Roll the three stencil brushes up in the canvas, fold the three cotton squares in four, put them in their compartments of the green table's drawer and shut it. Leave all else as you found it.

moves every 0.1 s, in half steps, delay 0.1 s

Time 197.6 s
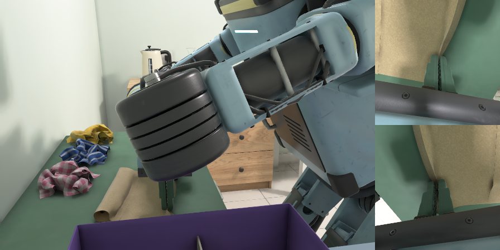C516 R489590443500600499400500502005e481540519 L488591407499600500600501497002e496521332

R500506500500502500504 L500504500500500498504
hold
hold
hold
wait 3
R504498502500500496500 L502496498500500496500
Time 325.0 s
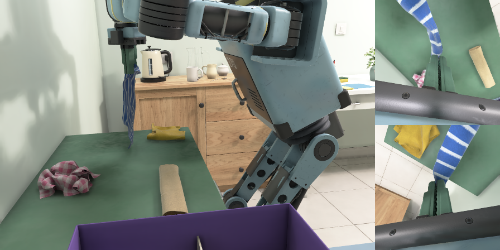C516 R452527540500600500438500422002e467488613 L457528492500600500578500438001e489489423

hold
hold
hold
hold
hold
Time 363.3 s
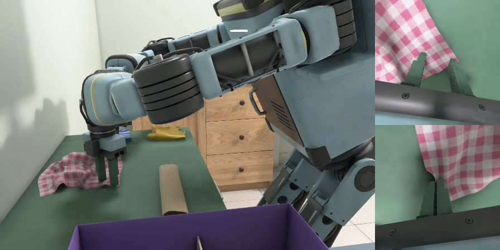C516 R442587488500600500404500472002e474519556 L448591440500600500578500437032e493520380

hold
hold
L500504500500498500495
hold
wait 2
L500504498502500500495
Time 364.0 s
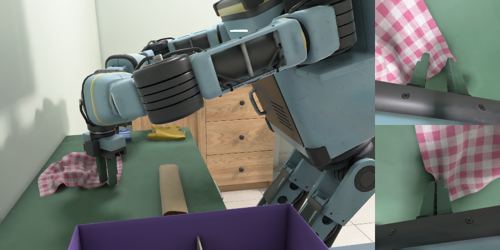C516 R442587488500600500404500472002e474519556 L448591441500600500578500438028e493520380

hold
L500504498500500500500
hold
L500504500500500500496
hold
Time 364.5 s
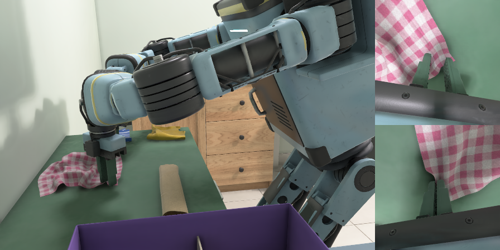C516 R442587488500600500404500472002e474519556 L448591440500600500578500438019e493520380

hold
hold
L500504498500500500494
hold
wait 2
L500504500500500500496
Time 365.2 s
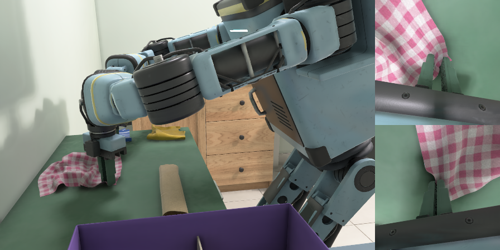C516 R442587488500600500404500472002e474519556 L448591440500600500578500438013e493520379

hold
hold
hold
L500504498500500500497
hold
L498504498500500500505
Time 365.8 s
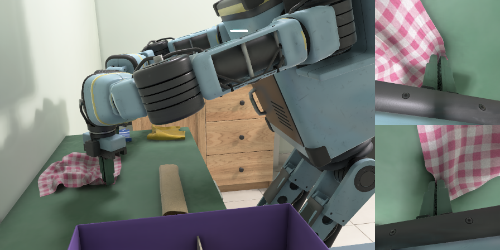C516 R442587488500600500404500472002e474519556 L448591441500600500578500438003e493520380

hold
L500504500500500500495
hold
hold
L500504498
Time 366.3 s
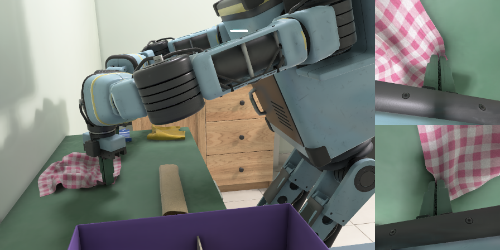C516 R442587488500600500404500472002e474519556 L448591441500600501578500438002e493520380

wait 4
R504478498500490500500 L504464500
R508456499500482500500 L508428501e496460485
R512440499500486500500 L512416501e496452485
R516438502 L518430502
R516436502 L516434502
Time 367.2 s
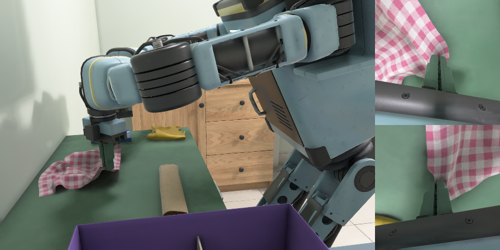C516 R444579488500600500407499464002e474515558 L449579441500600500578500438002e492514377

R516436502 L516436502
R518436502 L516434504
R518436502 L516436502
R514442502 L514444502
R512448499e498470502 L514448502
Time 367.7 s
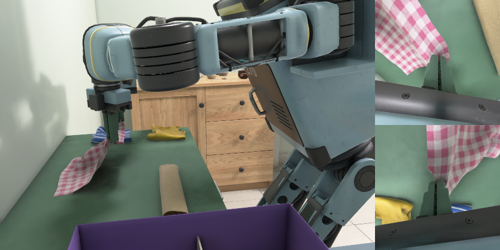C516 R449560489499600500407499463002e473506561 L454560441500600500578500438002e493505374

R514450500e498470502 L514452502
R514450502e500474504 L512450501e500468498
R512452501e500476502 L512450501
R512450501 L512450503
R512452501 L514452502
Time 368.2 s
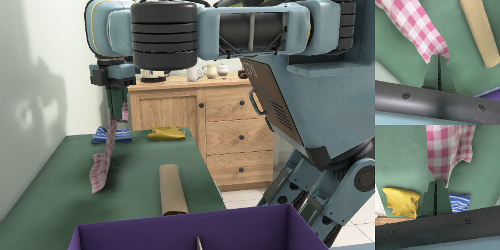C516 R452547489499600500407499463002e473500562 L457547442500600500578500438002e493498373

R512450501 L512450501
R514450502 L512450501
R514450502 L514452502
R514452502e502470500 L514450502
R512456501e504460500 L512454501
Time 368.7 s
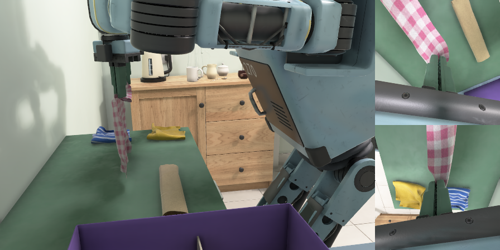C516 R455534489499600500407499464002e473493562 L460534442500600500578500438002e493492373

R506472501 L506472501
R502490500500500498500
L500502500
R498500500
hold
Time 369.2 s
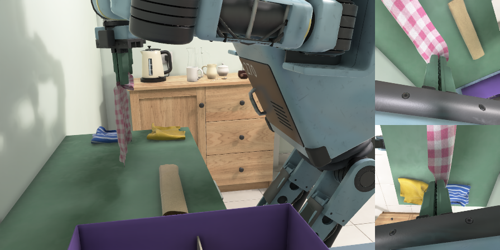C516 R457527489500600500407500463002e474488562 L462528442500600500578500438002e493489373

hold
hold
hold
hold
hold
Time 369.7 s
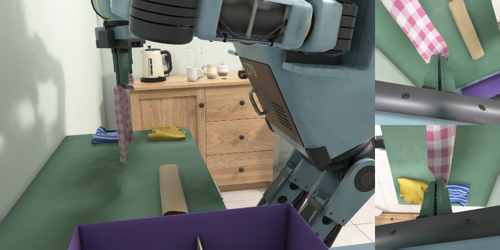C516 R457527489500600500407500463002e474488562 L462528442500600500578500438002e493489373

hold
hold
hold
hold
hold
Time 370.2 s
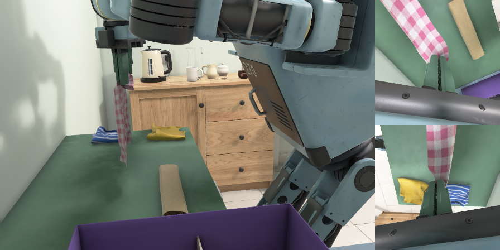C516 R457527489500600500407500463002e474488562 L462528442500600500578500438002e493489373

hold
hold
hold
hold
R504526500 L502526500
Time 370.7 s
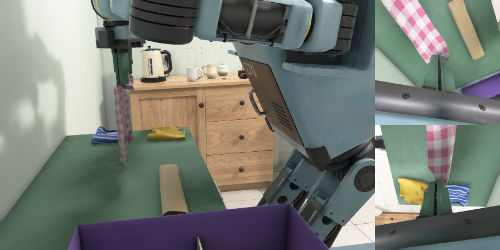C516 R457527489500600500407500463002e474488562 L462528442500600500578500438002e493489373

R504550500 L502550502
R484552498 L486552498e498520500
R462538496 L464536496
R454532495 L454532495
R454530495500500502500 L452532495
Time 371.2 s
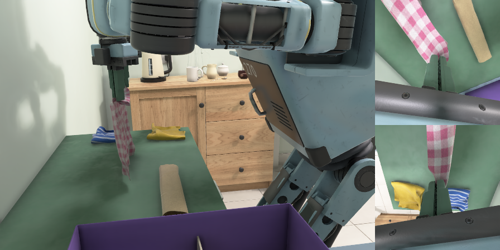C516 R452538489501600500407501463002e473494561 L458538442500600500578500438002e493493373

R452530495 L452530495
R452532495 L452532495
R452538495e496512483 L452538495
R452542495e494512479 L452542495
R454546495e494518477 L454546493
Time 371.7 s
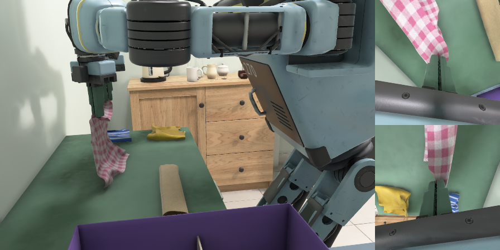C516 R439547487500600500407500463002e472498557 L445548440501600500578500438002e490498378

R454546493 L454546493
R452544495 L454544495
R454546495 L454546495
R454546495 L454546495
R454544495 L454546495
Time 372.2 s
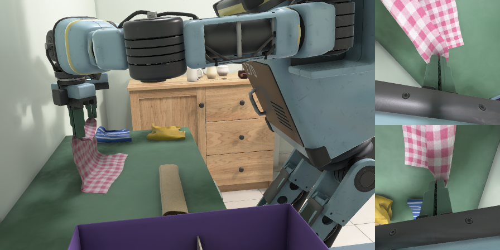C516 R427560486500600500407500463002e470503549 L432560439501600500578500438002e488504384

R454544495 L454544495
R456542495 L458542495
R474526497 L472526497
R492506499
L500500500
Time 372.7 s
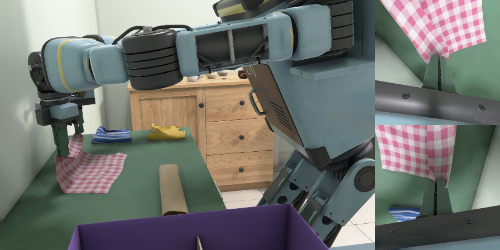C516 R417569485500600500407500463002e470508539 L422570438500600500578500438002e486509394

hold
hold
hold
hold
R520502498500504500500 L516500498500502500500e504494480
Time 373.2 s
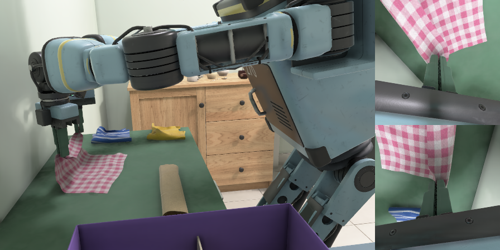C516 R417569485500600500407500463002e470508540 L422570438500600500578500438002e486509394

R538506498500506500500 L530502497500504500500
R547508497500506500500 L535506496500506500500
R547510497500506500500e503502528 L535510496
R547514497500506498500e503502525 L533514495500504500500
R545518497500506498500 L532518497500506500500
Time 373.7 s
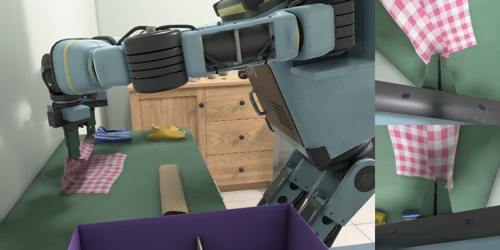C516 R427571484499600500405499468002e471509546 L430571437500600500576500435002e488509387

R541524496500506498500 L532522497500506498500
R538526498500506500500 L530524497500504498500
R536530498500508500500 L526528497500504500500
R534532498500508500500 L525532497500506500500
R532536497500506500500 L525536497500506500500
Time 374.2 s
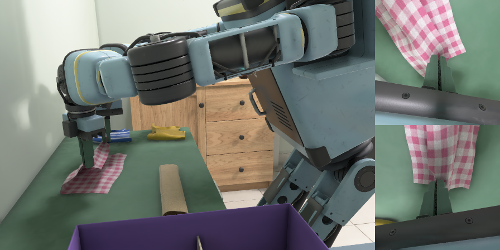C516 R438578483500600500403500474002e472513551 L438578436500600500573500431002e491513380

R528538499500506500500 L523538496500504500500
R524540499500506500500 L518538498500504500500
R520538498500506500500 L516538500500506500500
R512524499 L508524499
R504508500 Le498496500
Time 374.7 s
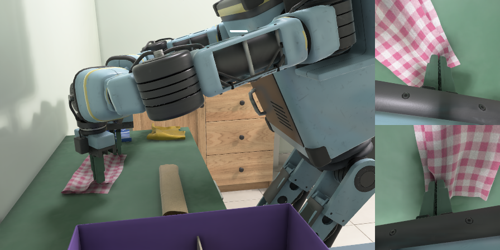C516 R445588483500600500402500480002e473519552 L444588436500600500569500428002e493518378

Re498494500 L500500500
hold
hold
hold
R500506500 L500506500
R500510502 L498510500
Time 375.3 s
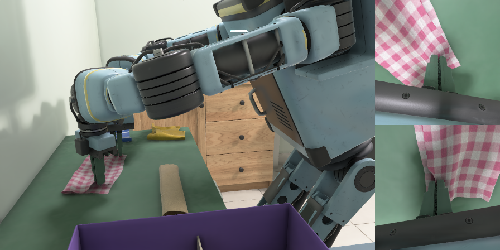C516 R445588483500600500402500480002e473519552 L444588436500600500569500428002e493518378

R500512502 L498512500
R500512502 L500512500
hold
R500502500500500500510 L500504500498500500510
R502502502500500500507 L502502496498500500508
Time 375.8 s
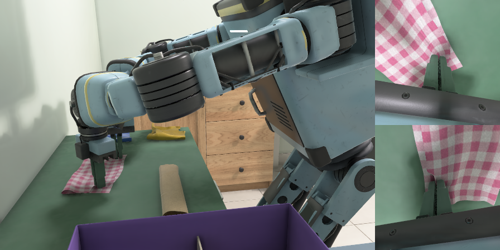C516 R445591483500600500402500480002e474520552 L443591436500600500569500428002e493519378

R506502503500500500505 L505500494500500500508
R508502501 L507500493
R508502501500500500511 L507502493500500500509
R506502501 L507502493
R506502503500500498505 L507500493500500500508
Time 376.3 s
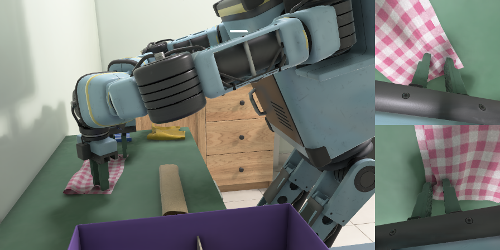C516 R447591483499600500402499480019e474520553 L445591434500600500569500428026e494519376

R508502503 L507502493
R508502501 L505502494
L502500496
hold
hold
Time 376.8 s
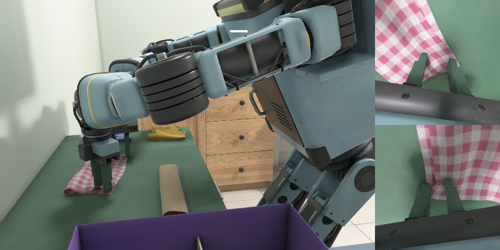C516 R448591484500600500402500480023e474520554 L446591433500600500569500428034e494519375

hold
L502502496500500500508
R500498500 L505498494
R500476500 L505478494
R501452506500502500505 L500456504500502500500
R505446533 L492452533500514500500
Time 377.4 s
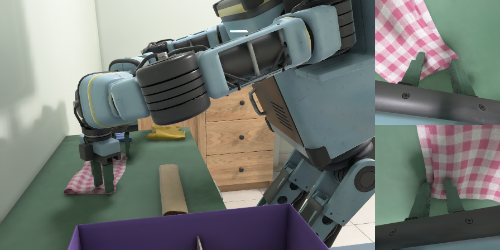C516 R448587484500600500402500480024e474518555 L447588432500600500569500428042e495517373

R509458565500502500504 L487460563500528500503
R509466581500504500500e520472575 L482464576500534500500
R509466581500504500504 L480464576500534500500
R510464579500504500500 L482464576500534500500
R510466579500504498505 L484468577500534500500e476478572
